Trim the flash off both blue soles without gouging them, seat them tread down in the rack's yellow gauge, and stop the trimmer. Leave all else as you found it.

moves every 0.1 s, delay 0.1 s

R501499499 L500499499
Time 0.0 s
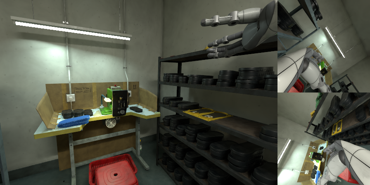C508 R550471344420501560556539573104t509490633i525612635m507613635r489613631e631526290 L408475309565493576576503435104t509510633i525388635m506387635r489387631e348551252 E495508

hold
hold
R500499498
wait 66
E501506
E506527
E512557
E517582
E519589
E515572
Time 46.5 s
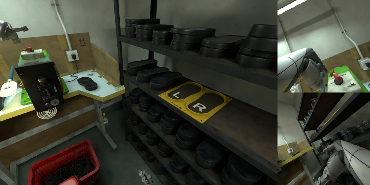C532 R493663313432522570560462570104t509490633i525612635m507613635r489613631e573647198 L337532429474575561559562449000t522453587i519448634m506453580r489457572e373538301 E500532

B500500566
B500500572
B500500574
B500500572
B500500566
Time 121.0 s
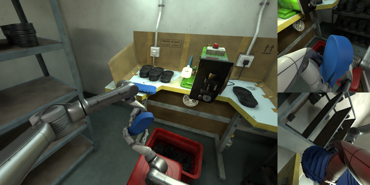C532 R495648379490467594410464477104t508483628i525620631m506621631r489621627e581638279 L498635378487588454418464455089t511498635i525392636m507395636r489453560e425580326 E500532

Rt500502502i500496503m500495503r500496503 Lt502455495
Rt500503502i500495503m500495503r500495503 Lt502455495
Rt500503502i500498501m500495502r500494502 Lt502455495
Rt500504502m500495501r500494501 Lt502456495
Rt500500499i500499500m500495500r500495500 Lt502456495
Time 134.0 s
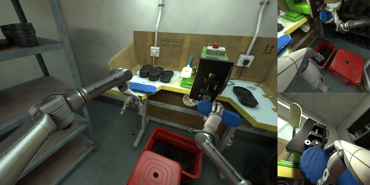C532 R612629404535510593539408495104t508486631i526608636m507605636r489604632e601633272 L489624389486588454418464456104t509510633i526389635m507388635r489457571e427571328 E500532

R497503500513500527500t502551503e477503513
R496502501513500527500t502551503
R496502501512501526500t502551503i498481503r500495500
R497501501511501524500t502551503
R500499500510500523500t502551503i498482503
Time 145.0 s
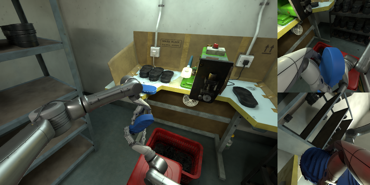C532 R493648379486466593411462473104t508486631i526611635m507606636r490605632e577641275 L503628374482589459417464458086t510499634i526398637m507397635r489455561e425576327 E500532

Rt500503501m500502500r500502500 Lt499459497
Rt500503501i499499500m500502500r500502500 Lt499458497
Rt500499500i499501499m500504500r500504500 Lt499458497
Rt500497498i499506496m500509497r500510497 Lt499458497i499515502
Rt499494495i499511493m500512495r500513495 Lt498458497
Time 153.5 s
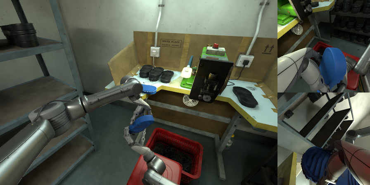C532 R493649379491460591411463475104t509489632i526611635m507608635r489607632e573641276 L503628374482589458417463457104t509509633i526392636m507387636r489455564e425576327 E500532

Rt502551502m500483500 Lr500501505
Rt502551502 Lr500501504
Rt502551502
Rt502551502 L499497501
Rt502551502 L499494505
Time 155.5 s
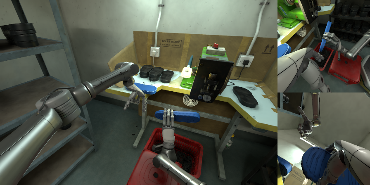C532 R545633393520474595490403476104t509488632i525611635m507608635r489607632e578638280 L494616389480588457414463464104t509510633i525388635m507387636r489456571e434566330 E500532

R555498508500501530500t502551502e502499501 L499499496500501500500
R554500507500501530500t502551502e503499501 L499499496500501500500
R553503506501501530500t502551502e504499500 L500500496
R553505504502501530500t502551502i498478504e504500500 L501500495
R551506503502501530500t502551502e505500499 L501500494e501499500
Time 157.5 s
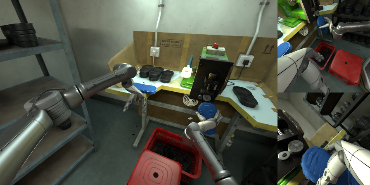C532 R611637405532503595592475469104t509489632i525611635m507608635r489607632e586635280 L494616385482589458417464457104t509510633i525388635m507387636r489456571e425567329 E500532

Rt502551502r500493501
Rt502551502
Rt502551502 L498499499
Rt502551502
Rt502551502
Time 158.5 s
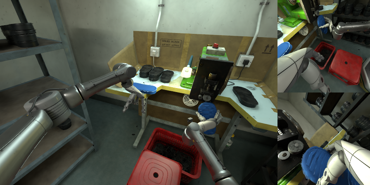C532 R611637405532503595592475469104t509489632i525611635m506608635r489607632e586635280 L493616385482589458417464457104t509510633i525388635m507387636r489456571e425567329 E500532

Rt501551502
Rt501551502
Rt501551502
Rt501551502
Rt501551502
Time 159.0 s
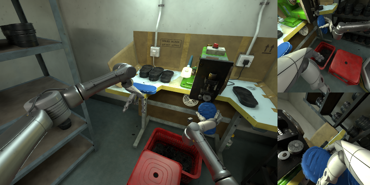C532 R611637405532503595592475469104t509489632i525611635m506608635r489607632e586635280 L493616385482589458417464457104t509510633i525388635m507387636r489456571e425567329 E500532

Rt501551502
R498496500500500499500t501551502
R497492500t501551502
R497489500501500499500t501551502
R497489499t501551502
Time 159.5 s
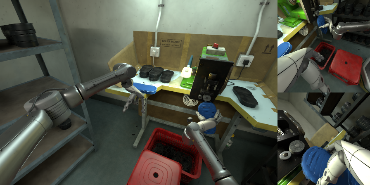C532 R610636406532503595592474470104t509489632i525611635m506608635r489607632e586635280 L493616385482589458417464457104t509510633i525388635m507387636r489456571e425567329 E500532

R498491499503500502500t501551502
R499494499505500509500t501551502
R499496499508500515500t501551502i499479504
R499495499509500518500t501551502e494499504
R500494498510500519500t501551502i499480504
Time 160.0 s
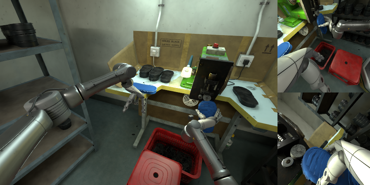C532 R610633406532500595594487468104t509488632i525611635m506607635r489606632e584636280 L493616385482589458417464457104t509510633i525388635m507387636r489456571e425567329 E500532

R500493498510500521500t502551502i499474504r500494501
R499493498510500522500t502551502
R499493499510500521500t502551502
R499492499510500520500t502551502
R501490498509500518500t502551502r500495500
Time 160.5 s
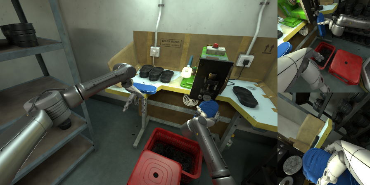C533 R610632405533496594591526469104t509489633i526610635m506607635r488607632e581637280 L493616385482589458417464457104t509510633i525388635m507387636r489456571e425567328 E500532

R502491497508500516500t502550502
R503490497507500515500t502550502
R503489497506500513500t502550502r501493501e502498503
R503490497505500511500t502550502
R504492497504500508500t502550502
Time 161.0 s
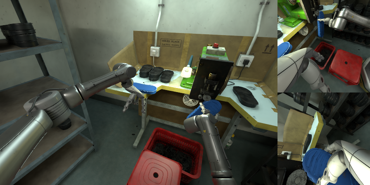C533 R611629404535493594580555474103t509490633i526610635m506608635r488608631e579637280 L493616385482589458417464457104t509510633i525388635m507387636r489456571e425567328 E500532

R503497498t502550502
R503501497501500502500t502549502r500493501
R504504494501500502500t502549502
R506507492502500506500t502550502
R506505492506501512500t502550502
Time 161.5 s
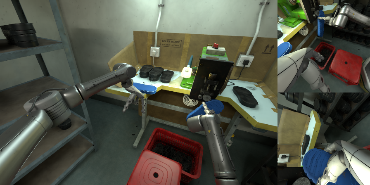C532 R614629403535492593575562477102t509490633i526609636m506608635r489608631e580638279 L493616385482589458417464457104t509510633i525388635m507387636r489456571e425567329 E500532

R508499490510502516500t502550502
R513490486513504516500t502550502
R518481484512505512500t502550502
R518475486507504505500t502550502
R514475491t502550502
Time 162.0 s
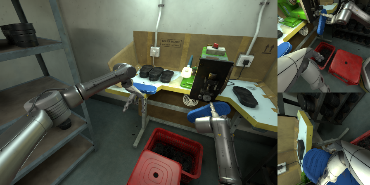C532 R620626397542485589557581486102t509490633i526609636m506608635r488608631e579640275 L493616385482589458417464457104t509510633i525388635m507387636r489456571e425567329 E500532

R506480497501501499500t502549502
R500487501t502549502
R498494502500500499500t502550502
Rt503550502
Rt503550502
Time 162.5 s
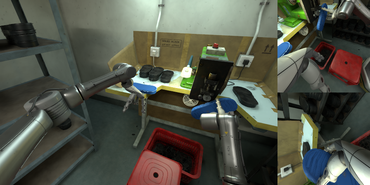C532 R623618396544484588557581487102t509490633i526609636m506608635r488608631e581639276 L493616385482589458417464457104t509510633i525388635m507387636r489456571e425567329 E500532

Rt503549502
Rt503549502
Rt503549502
Rt503549502
Rt503549502
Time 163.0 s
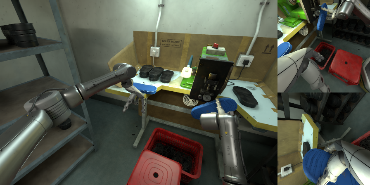C532 R623618396544483588558581487102t509490633i526609636m506608635r488608631e582639276 L493616385482589458417464457104t509510633i525388635m507387636r489456571e425567329 E500532

Rt503549502
Rt503549502
Rt503549502
Rt503549502
Rt503549502
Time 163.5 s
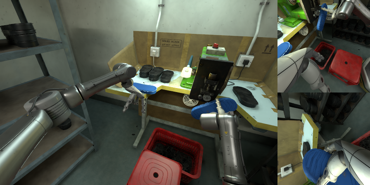C532 R623618396544483588558581487102t509490633i526609636m506608635r488608631e582639276 L493616385482589458417464457104t509510633i525388635m507387636r489456571e425567329 E500532

Rt503549502i497476504
Rt503549502
Rt503549502
Rt504550502i497474504
Rt504550502
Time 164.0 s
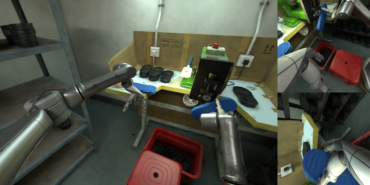C532 R623618396544483588558581487103t509490633i526610636m506608636r488608631e582639276 L493616385482589458417464457104t509510633i525388635m507387636r489456571e425567329 E500532

R499498498t504550502
R498500494t504550502 L499498499
R495502489t504550502 L499497500
R489505481499500499500t504550502 L499496502500499501500
R481508475497500496500t504550502 L499495504
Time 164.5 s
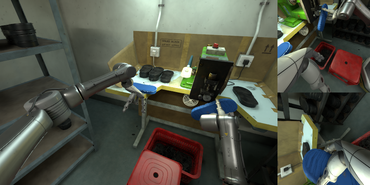C532 R623619394544484588558581487103t509490633i526610636m506608636r488608631e581640274 L493615385482589458417464457104t509510633i525388635m507387636r489456571e425566329 E500532

R466506482492500488500t504550502e494507487 L499495506500499501500
R452502494487500481500t504550502e501499500 L500495506500499501500
R447499502485499475500t504550502e498496509 L500496506500499501500
R447499504486499473500t504550502e491498510 L500497506500499501500
R448500504488498472500t504550502 L500497505
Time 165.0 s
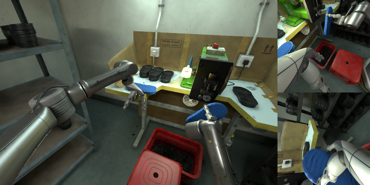C532 R605623388540489591575561475103t509490633i526610636m506608636r488608631e579643270 L493614388481589457419462456104t509510633i525388635m507387636r489456571e429564330 E500532

R450500503489497472500t504550502 L501496504500499501500
R452501502491497471500t504550502 L501497504
R454501501493497471500t504550502 L501497504
R456502500494497471500t504550502e497498505 L502498504
R458503499495497471500t504550502e500497506 L502498504
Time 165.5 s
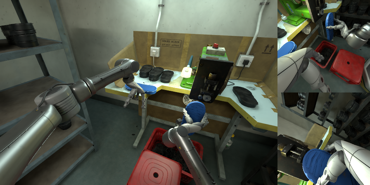C532 R579623389530488595595510471103t509490633i526610636m506608636r488608631e574643272 L494612392481588457420461455104t509510633i525388635m507387636r489456571e434562331 E500532

R460503499496497470500t504550502 L502499503500500501500
R461504499497496470500t504550502 L502499503
R462504499497496470500t504550502 L503499502
R463505498498497470500t504550502 L502499502501499500500
R464505497499497470500t504550502 L502499501
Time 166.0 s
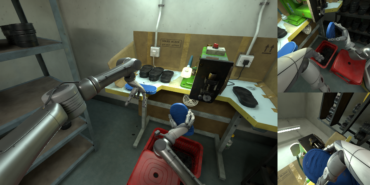C532 R558626389517483597588457478103t509490633i526610636m506608636r488608631e574642273 L495612394480588456420460455104t509510633i525388635m507387636r489456571e440561331 E500532

R466505497500497470500t504550502 L503499501501500501500
R467505497501497470500t504550502 L504499501
R468506497501497470500t504550502 L503500500
R468507496501497469500t504550502 L502501499
R469507496502498469500t504550502 L502500499
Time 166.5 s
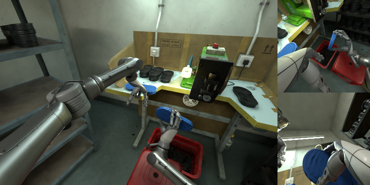C532 R539629388502478598554418481103t509490633i526610636m506608636r488607631e575641276 L497613396480588457421459454104t509510633i525388635m507387636r489456571e443560331 E500532

R470507495503499469500t504550502 L503500499
R471507495503499470500t504550502e509493509 L503500498501501500500
R471507495503500470500t504550502e510493509 L503500497
R472508496504500470500t504550502e510493509 L502500497
R472509495504501469500t505550502e509494507 L502501496
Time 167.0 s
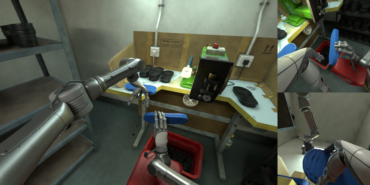C532 R522633386488477596503403477103t509489633i526610636m506608636r488607631e579638279 L499613396479588458420460455104t509510633i525388635m507387636r489456571e445560331 E500532

R473509495505502469500t505550502e509494506 L502501496500501499500
R473510494505503470500t505550502e508494505 L502501495
R473511494505504470500t505550502 L502501493501501499500
R473512493506505471500t505550502 L501501492
R473513493507506471500t505550502 L501501491
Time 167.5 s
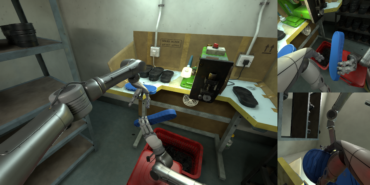C532 R507639383480477595452418470103t509490633i526610636m506608636r488607631e583636281 L500614394479589459419461456104t509510633i525388635m507387636r489456571e444561331 E500532

R473515493507508472500t505550502 L502501490500501499500
R474516493508509473500t505550502 L501502489
R479513493506508479500t505550502 L501506484501501499500
R486509495504506486500t505550502 L501510479
R493504497502503493500t505550502 L501512479500500499500
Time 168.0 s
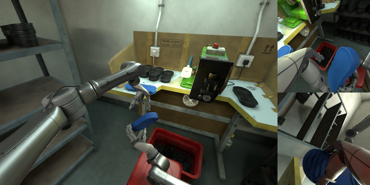C532 R494648379482473595416454471103t509490633i526610636m506608636r488608631e580639277 L501616389480589460419462456104t509510633i525388635m507387636r489456571e437565330 E500532

Rt505550502 L501510483
Rt505550502 L501506490
Rt505550502 L500502495
Rt505550502
Rt505550502
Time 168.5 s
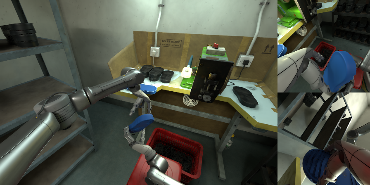C532 R493649379483473595413460473103t509490633i526610636m506608636r488608631e579640276 L502621383480590460418463456104t509510633i525388635m507387636r489456571e430570329 E500532

Rt505550502
Rt505550502
R500499499500500499500t505550502
Rt505550502
Rt505550502
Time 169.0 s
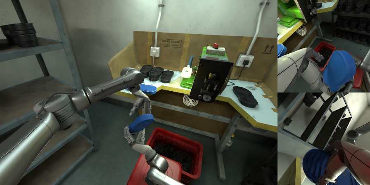C532 R493649379483473595413460472103t509490633i526610636m506608636r488608631e579640276 L502621383480589460418463456104t509510633i525388635m507387636r489456571e430570329 E500532

Rt505550502
Rt505550502
Rt505550502
Rt505550502
Rt505550502i496475503
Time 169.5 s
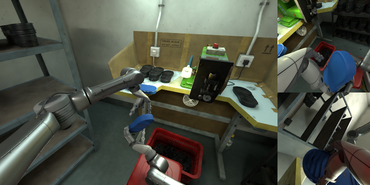C532 R493649379483473595413460473103t509490633i526610636m506608636r488608631e579640276 L502621383480589460418463456104t509510633i525388635m507387636r489456571e430570329 E500532

Rt505550502
Rt505550502 L500499498
Rt505550502i497478503 L500501497
Rt505550502 L500503494
Rt505550502r500493501 L500505491501500500500
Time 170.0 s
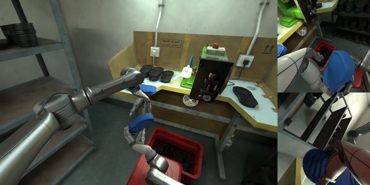C532 R493649379483473595413460473102t509490633i525608636m506608635r488607631e579640276 L502621382480590460418463456104t509510633i525388635m507387636r489456571e430570329 E500532

Rt505550502i498478503 L500507489e492503498
Rt505550502 L500508488e493504498
Rt505550502 L501508488501500500500
Rt505550502 L501508488
Rt505550502 L500507489
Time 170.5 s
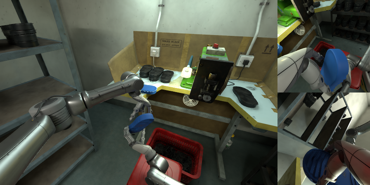C532 R493649379483473595413460472102t509490633i525608636m506608635r488607631e579640276 L502625377480590461418463456104t509510633i525388635m507387636r489456571e426573328 E500532

R500498500t505550502 L500505491
Rt505550502 L501504493501500500500
Rt505550502
Rt505550502 L500500498
Rt505550502
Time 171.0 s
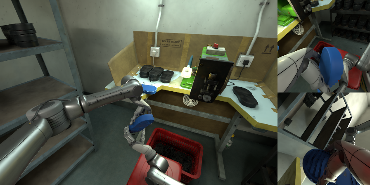C532 R493649379483473595413460473102t509490633i526608636m506608635r488608631e579640276 L503628374480591462418464455104t509511633i525388635m507387636r489456571e423575327 E500532

Rt505550502 Lt500499500
Rt505550502
Rt505550502 Lt500498501m500503500
Rt505550502 Lm500505500
Rt505550502
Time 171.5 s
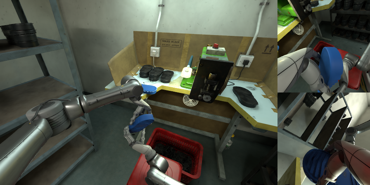C532 R493649379483473595413460472102t509490633i526608636m506608635r488608631e579640276 L502628374480590462418464455104t509510633i525388635m507388636r489456571e423575327 E500532

Rt505550502 Lt500499500m500504500
Rt505550502 Lm500504500
Rt505550502 Lm500504500
Rt505550502 Lm500504500
Rt505550502 Lt500486503i500506502m500505500r500500499
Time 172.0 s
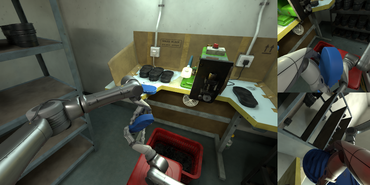C532 R493649379483473595413460472102t509490633i526608636m506608635r488608631e579640276 L502628374480590462418464455103t509509633i525387635m507394636r489456571e423575327 E500532

Rt505550502 Lt501469504i500514504m500513500r500500497
Rt505550502 Lt502453500i499522504m499521498
Rt505550502 Lt501455499i499522504m499524498r500500497
Rt505550502 Lt501458497i499521503m499525497r500500497
Rt505550502 Lt500461497m499526497r500500497
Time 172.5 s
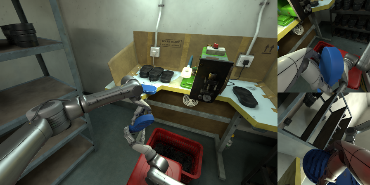C532 R493649379483472595413460472102t509490633i526608636m506608635r488607631e579640276 L502628374480590462418464456089t510499635i526393636m507395635r489456568e423575327 E500532

Rt505550502 Lt500461498r500500497
Rt505550502 Lt500460498r500499497
Rt505550502 Lt500460498i499515502r500499497
R500499499t503533504i498486503m501489500r500496501 Lt500460498r500499497
Rt500507502i500497501m500497500r500499500 Lt499460498
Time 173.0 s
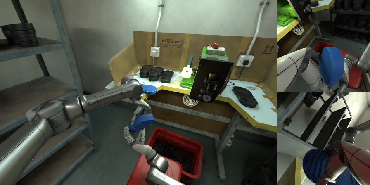C532 R493649379482472594413460472102t509490633i526608636m506608635r488607631e579640276 L502628374480590462418464456087t510499635i526396637m507396635r489455563e423575327 E500532

Rt500499500i500500501m500501500r500501500 Lt499460498m499525498r500499498
Ri500499500 Lt499460498
Rt500501500i499499500m500501500r500501500 Lt499460498r500498499
Rt500501500m500501500r500502500 Lt499460497
Rt500499499i499502499m500504500r500504500 Lt499461497
